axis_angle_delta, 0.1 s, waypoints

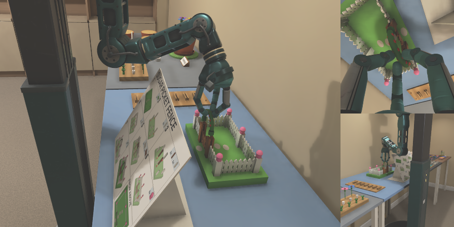R 344 -140 168, 1 0 -100, -49 87 -1, 14, tips 0 -13 152, 15 9 152, -13 7 152. Base. Camera 76 -784 559, 18 84 -51, 98 -18 5

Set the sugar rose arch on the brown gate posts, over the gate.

position: 0.0 0.0 -0.6; rotation: 0.24 -0.80 0.55 0.6; gripper: 0.0; thumb: 0.0 0.3 -0.1; index: -0.6 -0.5 -0.3; middle: 0.3 0.1 -0.1
base: 0.0 0.0 -0.1
